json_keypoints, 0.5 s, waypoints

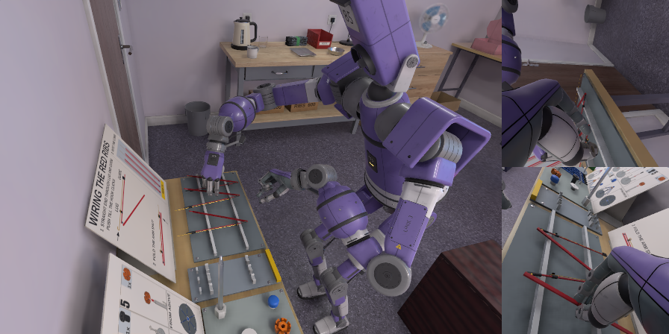R 540 -116 41, 5 0 -100, 40 92 2, 0, tips 14 38 124, 24 53 126, 6 54 125, -10 42 57. L 402 -28 68, 72 1 -69, -1 100 0, 5, tips 15 -32 124, 16 -61 126, 6 -44 74, -10 -40 66. Base. Camera 671 625 710, -26 -76 -60, -96 28 7
{"right": {"points": [533.9, -115.5, 160.9, 536.2, -125.1, 40.9, 544.3, -106.6, 41.3], "thumb": [14.4, 38.4, 124.1], "index": [23.6, 52.9, 125.6], "middle": [5.7, 54.4, 125.2], "ring": [-10.0, 42.4, 56.6]}, "left": {"points": [315.4, -29.3, 150.6, 401.9, -15.9, 67.6, 402.0, -41.1, 67.5], "thumb": [14.8, -32.1, 124.5], "index": [15.7, -60.9, 125.8], "middle": [6.3, -43.7, 73.8], "ring": [-9.8, -40.4, 66.1]}, "base": [0.0, 0.0, 0.000]}

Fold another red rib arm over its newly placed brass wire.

{"right": {"points": [534.0, -115.3, 161.1, 536.3, -124.9, 41.1, 544.4, -106.6, 41.5], "thumb": [15.9, 48.6, 120.8], "index": [22.2, 46.8, 123.3], "middle": [5.4, 49.6, 123.1], "ring": [-9.9, 42.4, 56.5]}, "left": {"points": [315.3, -29.3, 150.6, 401.8, -15.7, 67.5, 402.0, -41.3, 67.4], "thumb": [14.8, -31.4, 124.4], "index": [15.6, -61.2, 125.8], "middle": [6.3, -43.6, 73.3], "ring": [-9.8, -40.4, 66.2]}}
